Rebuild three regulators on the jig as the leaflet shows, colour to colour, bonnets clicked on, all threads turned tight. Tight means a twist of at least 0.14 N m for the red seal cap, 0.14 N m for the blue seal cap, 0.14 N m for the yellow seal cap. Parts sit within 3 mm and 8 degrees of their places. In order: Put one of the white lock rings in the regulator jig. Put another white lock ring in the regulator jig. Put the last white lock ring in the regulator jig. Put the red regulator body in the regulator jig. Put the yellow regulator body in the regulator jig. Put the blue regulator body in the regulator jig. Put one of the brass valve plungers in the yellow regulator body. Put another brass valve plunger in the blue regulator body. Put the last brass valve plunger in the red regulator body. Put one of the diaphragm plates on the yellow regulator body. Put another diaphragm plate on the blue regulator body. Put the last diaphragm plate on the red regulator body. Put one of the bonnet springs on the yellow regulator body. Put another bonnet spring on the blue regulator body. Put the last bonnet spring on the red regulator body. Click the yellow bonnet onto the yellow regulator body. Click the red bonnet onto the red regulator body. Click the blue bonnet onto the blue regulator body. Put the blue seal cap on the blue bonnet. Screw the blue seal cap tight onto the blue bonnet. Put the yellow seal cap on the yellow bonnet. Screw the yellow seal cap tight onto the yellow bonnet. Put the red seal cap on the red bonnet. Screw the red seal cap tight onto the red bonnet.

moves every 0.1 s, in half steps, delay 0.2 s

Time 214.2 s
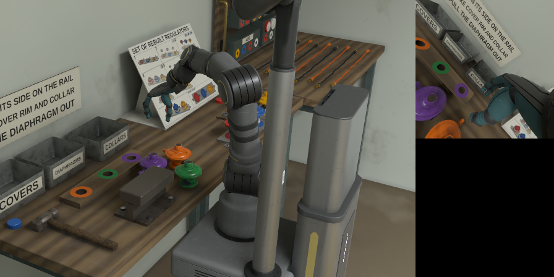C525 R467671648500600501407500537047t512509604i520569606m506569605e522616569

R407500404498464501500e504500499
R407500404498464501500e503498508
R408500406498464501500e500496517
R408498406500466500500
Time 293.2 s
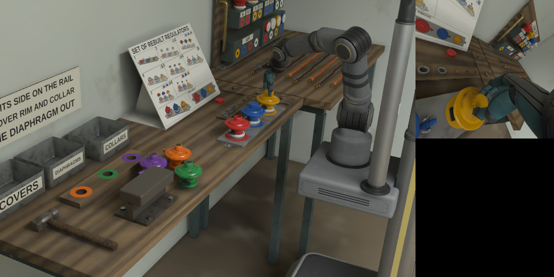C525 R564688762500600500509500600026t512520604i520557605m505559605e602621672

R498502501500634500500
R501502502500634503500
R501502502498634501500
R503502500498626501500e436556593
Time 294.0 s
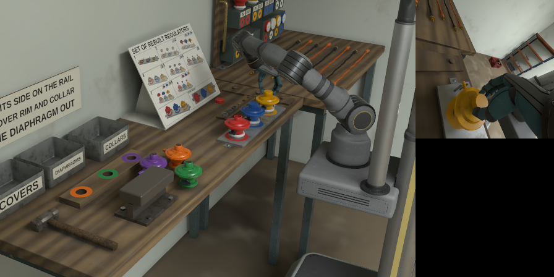C525 R564689762501600500599499486026t512520604i520557605m505559605e571644692

hold
hold
hold
Rt501512497i499494498m500495498
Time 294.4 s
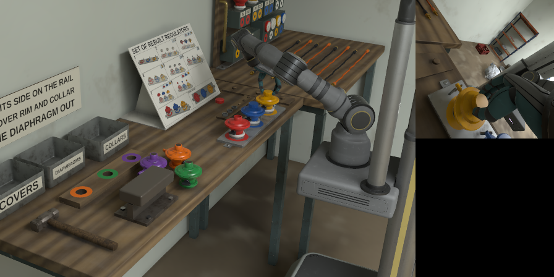C525 R564689762501600500597500477027t512519604i520558605m505560605e570644694

R500498500t500501500i500499500m500499500
Rt500499500i500501500m500501500
R500498500498494501500t500499500i500501500m500502500
R500500500498470501500t500498500i500502500m500502500e513482476
R500500500500438500500t500498500i500502500m500503500
R500498500501404502500t500495500i500507500m500505500
R501496502500382500500m500503500
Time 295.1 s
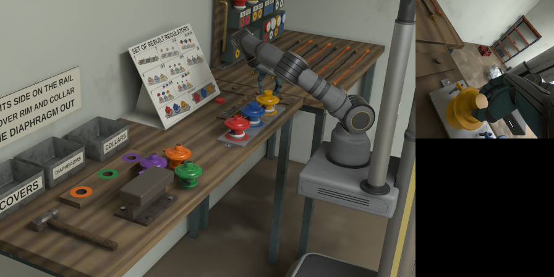C525 R563689762500600500600500492032t512516604i520561605m505562605e572642691

R501498502500370500500t500497500i500504500m500502500e580432413
R501498502502366499500
R501498502502366499500
R501498502500366500500
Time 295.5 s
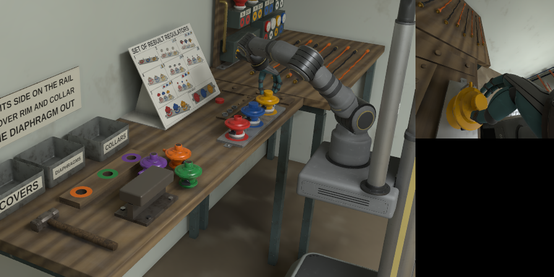C525 R564689762500600500578500562040t512513604i520566606m505566605e584631676

R500500500500366500500
R500502500500368500500
R499504498500374500500
R498504501500378500500
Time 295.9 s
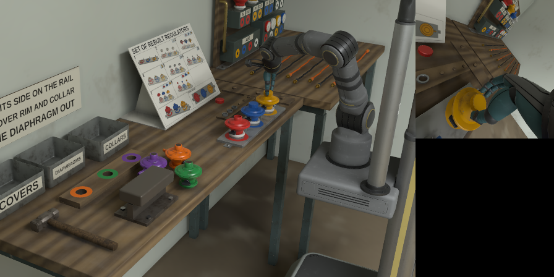C525 R564688762500600500498500600041t512513604i520566606m505566605e608619674

R498502501500386500500
R500500503503392500500
R500498503503394500500
R501498504500390500500
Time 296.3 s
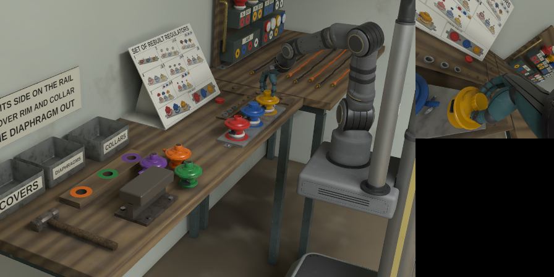C525 R564689761500600499441501581041t512513604i520566606m505566605e624615682

R501498504500382500500
R500498503500374500500
R500498503501370502500
R500498503501366502500
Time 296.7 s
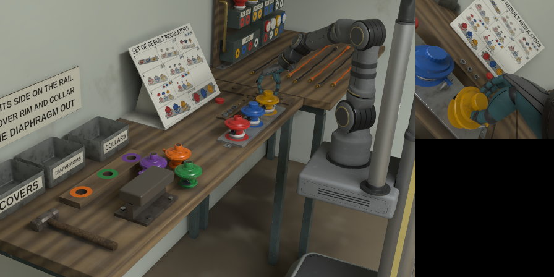C525 R564689761501600499403501524041t512513604i520566606m505566605e624614694

R500500503501366502500
R501500502500366500500
R500502500500366500500
R500500500499366498500
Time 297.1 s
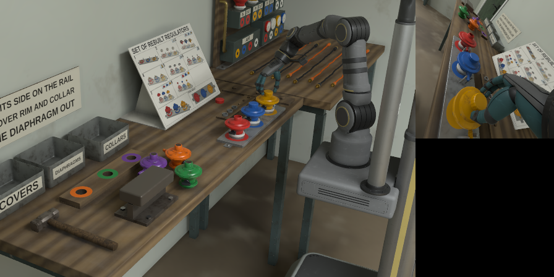C525 R564689762500600500422500437041t512513604i520566606m505566605e616618711

R500500500500368500500
R500500500500382500500
R500500500500400500500
R499500498499436498500
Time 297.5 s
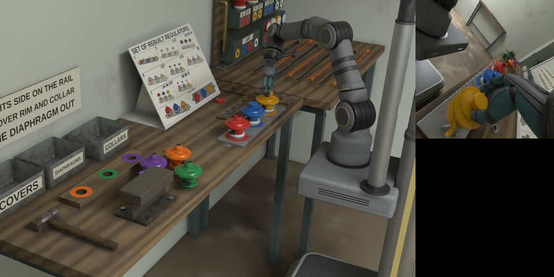C525 R564689762500600500481500402041t512513604i520566606m505566605e607626724

hold
R500500500500492500500
hold
hold
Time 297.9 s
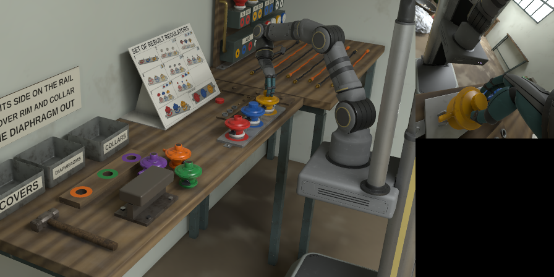C525 R564689762500600500510500400041t512513604i520566606m505566605e604629726

Rt501503500i500497500m500498500
Rt501506500i500495500m500495500
Ri500494500
Rt500505500i500494500m500495500
Rt500504500i500494500m500495500
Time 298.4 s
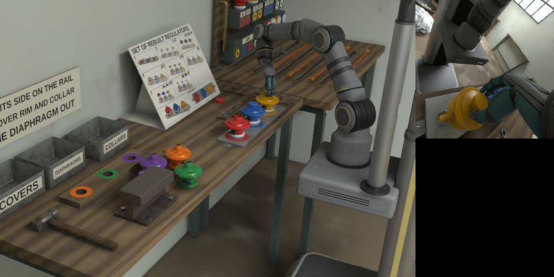C525 R564689762500600500510500400034t513516604i520563606m505563605e604629726

Rt500499500i500499500m500499500
Rt500507499i499496499m500497499
Rt501516496i499492498m500494498
R498500501500504500500t502522494i498489497m500490497
R498500501500526500500
R500500500500558500500t502521493i498487496m500489496
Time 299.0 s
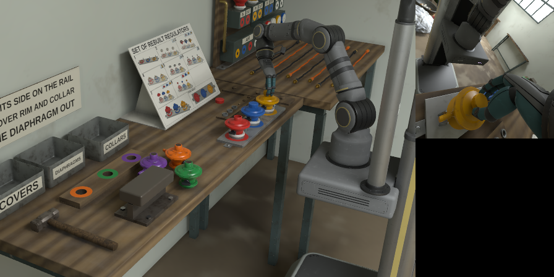C525 R564689762500600500508500400027t513520604i520559605m505559605e604629726

R500500500500592500500i498488497
R500500500500616500500
R500500500500628500500
R500500500500634500500
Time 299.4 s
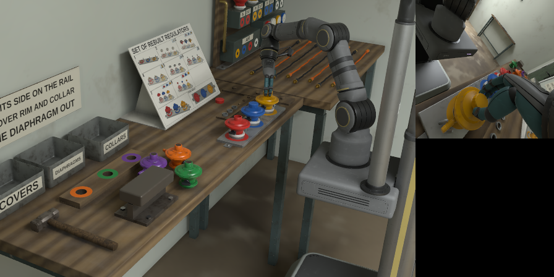C525 R564689762500600500463500407026t512520604i520558605m506559605e609624722

R501500502500634500500
R501500502500634500500
R501500502500632500500
R500500500501632502500
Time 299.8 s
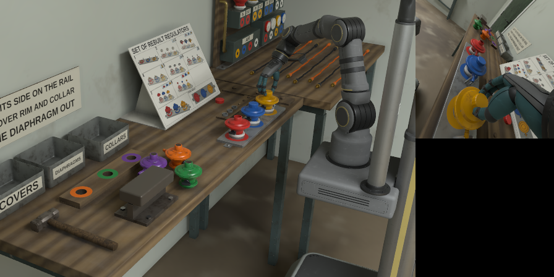C525 R564689762501600500407501463026t512520604i520559605m506559605e618617707

R500500500500630500500
R500500500500626500500t504521494
R500500500500618500500e507500424
R498500501503610500500
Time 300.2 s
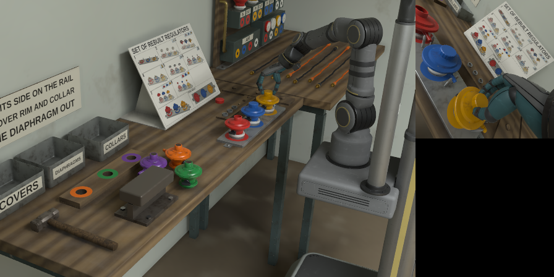C525 R564689761500600499409501541026t512520604i520559605m506559605e626614691

R498500501502604499500e455508434
R497500500502604499500
R498500501500610500500
R498498501500618500500e403528454
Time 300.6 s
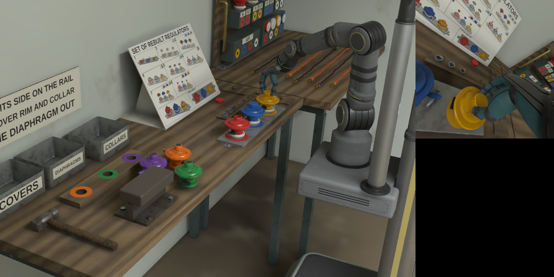C525 R564689762500600500453500588026t514520604i520559605m506559605e620615679

R500498503500626500500
R498500501500632500500e369554478
R498502501500634500500
R498502501501634502500
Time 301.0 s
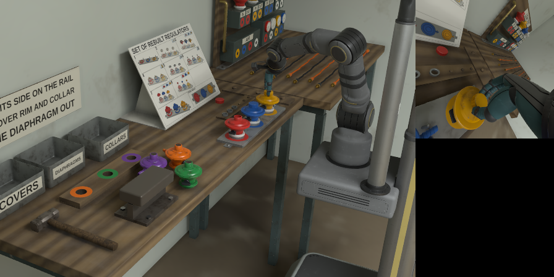C525 R564689762500600500525500597026t514520604i520559605m506559605e601621672

R500502500501634502500t501521494
R500500500498634501500
R500500500498634501500
R501502502498622501500e446550596
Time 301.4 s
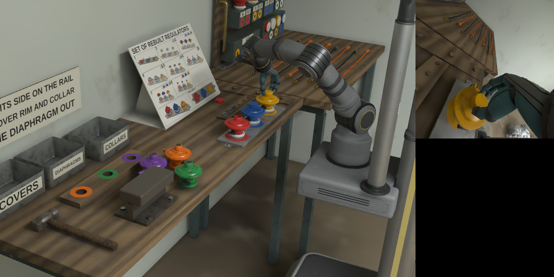C525 R563689762500600501593500538026t514520604i520559605m506559605e579635678

R503502500500606500500
R503500500497572500500
hold
hold
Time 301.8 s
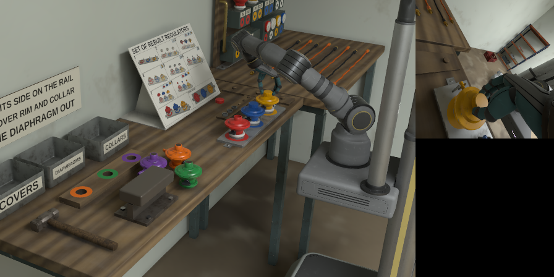C525 R563689762500600501598500482026t513519604i520558605m506559605e571643693

hold
R502498499501500502500t501520494i499490497m499491497
Rt500509498i500495499m500496499
Rt500499500i500501500m501500500
R501498502500494500500t500499500m501501500
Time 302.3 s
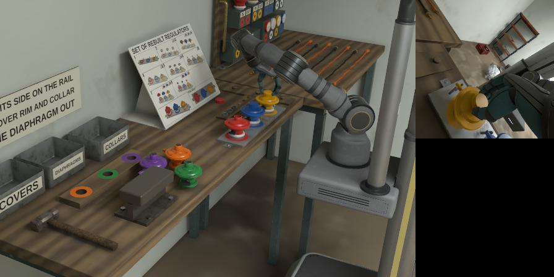C525 R563689762500600500597500477026t513519604i520558605m505559605e571643694

R501498502500470500500t500499500i499502500m500502500
R501498502500442500500t500499500i499502500m500502500
R502498499500408500500t500497500i500504500m500504500e535456428
R500498500500388500500t500495500i500505500m500506500
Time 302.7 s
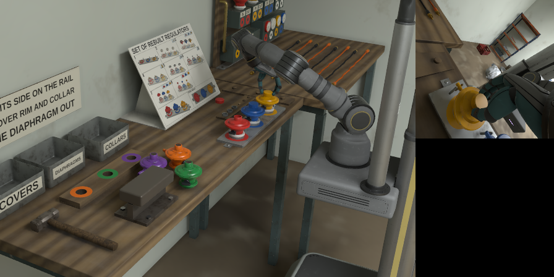C525 R564689762500600500599500486031t513517604i520560605m506561605e572642691

R500498500500376500500t499496500m500504500
R501498502502372499500t499498500
R501498502502370499500e614424450
R501498502500372500500
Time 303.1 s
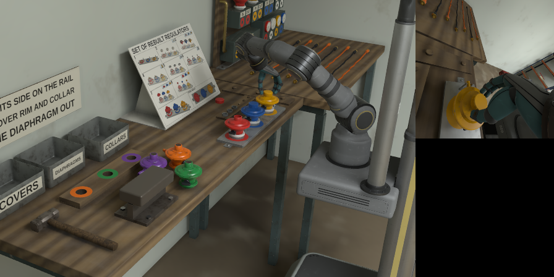C525 R564689762500600500581500559040t513513604i520565606m506566605e583631677

R500500500500372500500
R498502501500372500500
R497504500500374500500
R498502501500376500500
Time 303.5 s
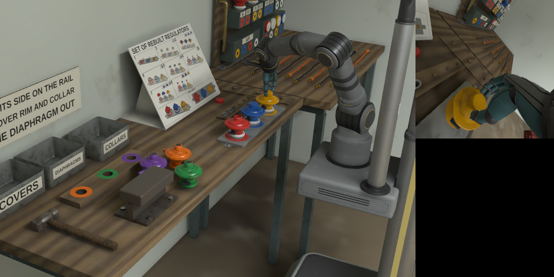C525 R564689762500600500524500597040t512513604i520565606m506566605e607619675

R498500501500384500500
R500500503501390502500
R500500503503396500500
R501500504503394500500
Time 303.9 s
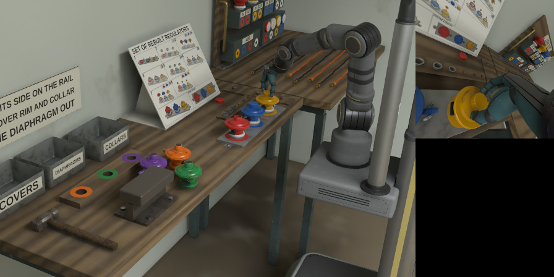C525 R564689761500600499452501588040t512513604i520566606m506566605e623614682

R501498504502392499500
R500498503500384500500
R500498503500378500500
R498498501501372502500
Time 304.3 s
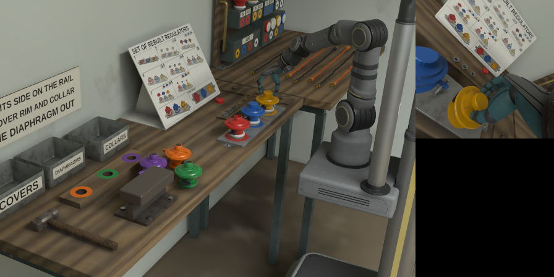C525 R564689761501600500409501542040t512513604i520566606m506566605e625614692

R500500503501372502500
R500500503500372500500
R500500500500372500500
R500500500499370498500
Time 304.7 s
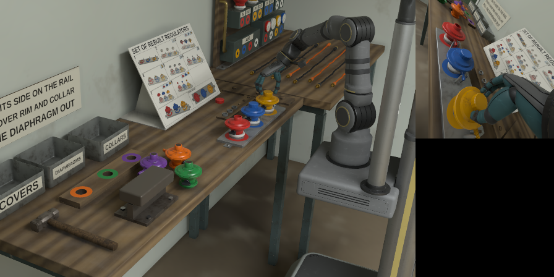C525 R564689762500600501406500466040t512513604i520566606m506566605e617617708

R500500500500372500500
R500500500499372498500
R500500500500372500500
R500500500499372498500
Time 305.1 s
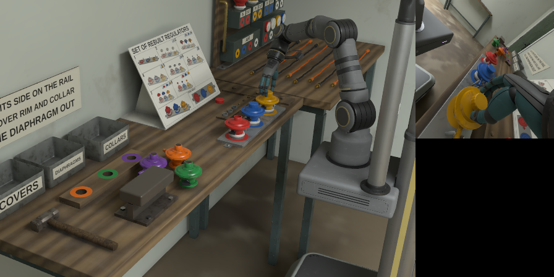C525 R564689762500600501458500409040t512513604i520566606m506566605e609624722

R500500500500374500500
R500500500499388498500
R499498498500408500500
R498500501500442500500
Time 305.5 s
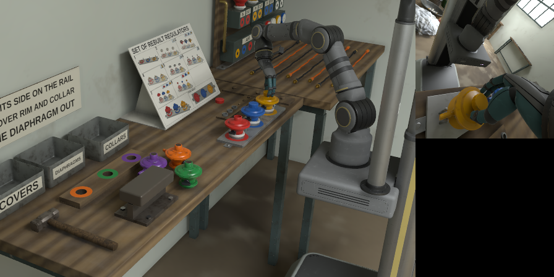C525 R564689762500600500534500406040t512513604i520566606m506566605e601630726

R500498500500472500500
hold
R500500500
hold
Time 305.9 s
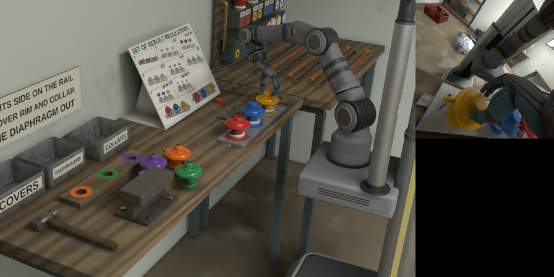C525 R564689762500600500564500423040t512513604i520566606m506566605e599631726

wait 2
Rt500506500i500495500m499495500
hold
Ri500495500m500495500
Rt500505500i500494500m500495500
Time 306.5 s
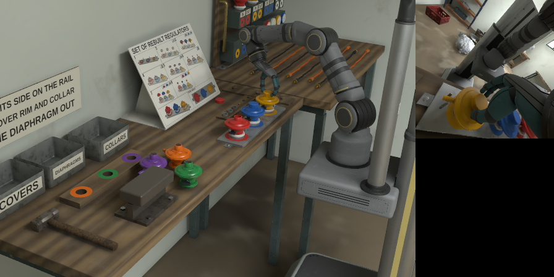C525 R564689762500600500563500423033t512516605i520562606m505562605e599631726

Rt500499500i500494500m500495500
Rt500501500i500499500m500499500
Rt501509498i499496499m500497499
Rt502519496i499493498m500494498
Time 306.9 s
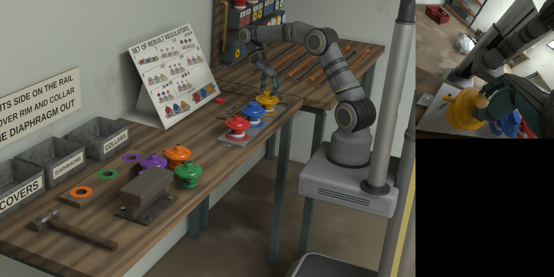C525 R564689762500600500563500423030t512516605i520558606m505559605e599631726

Rt502523493i499489497m500490496
hold
R500500500500516500500t502522493i499488496m499489496
R500500500500544500500i498488497
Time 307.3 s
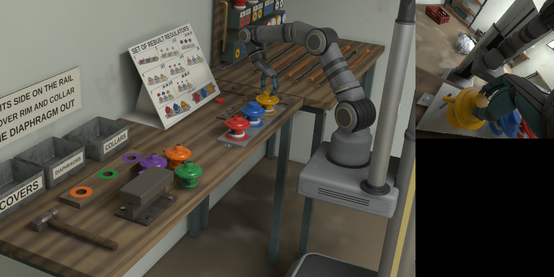C525 R564689762500600500563500423026t513520604i520558606m506559605e599631726

R500500500500578500500
R500502500500608500500
R500502500500624500500
R500502500500632500500
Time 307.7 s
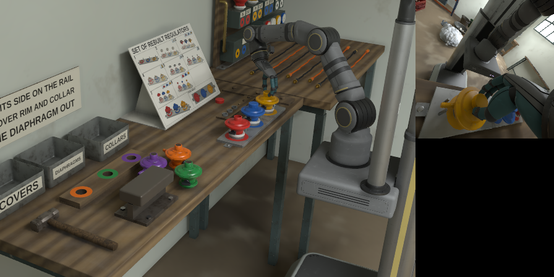C525 R564689762500600500529500404026t513520604i520558606m505559605e602630727

R498500501500634500500
R498500501501634502500
R498500501501634502500
R501502502500634500500
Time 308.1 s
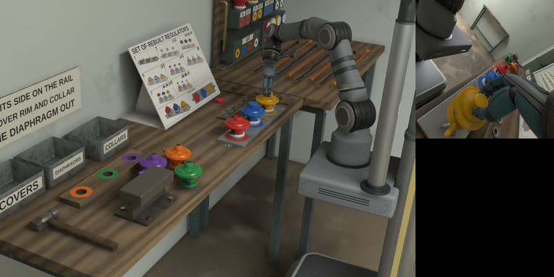C525 R564689761500600500450500413026t513520604i520558606m505559605e611623720

R501502502500634500500
R500502503500632500500
R501502502500632500500
R501502502500632500500
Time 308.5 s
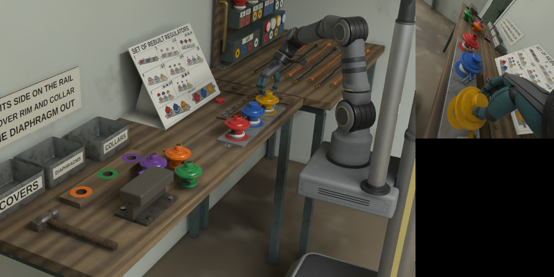C525 R564690761500600500403500477026t513520604i520558606m505559605e619615704

R501502502500630500500
R501500502500622500500t501521494e513500419
R498500501503614500500e482506424
R498502501502608499500
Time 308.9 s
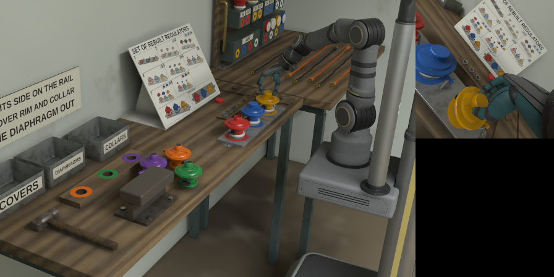C525 R564690761500600499416500554026t513520604i520558606m505559605e626614689

R498502501502604499500e435514433
R498500501498610501500
R498500501498620501500e387538438
R498502501500630500500
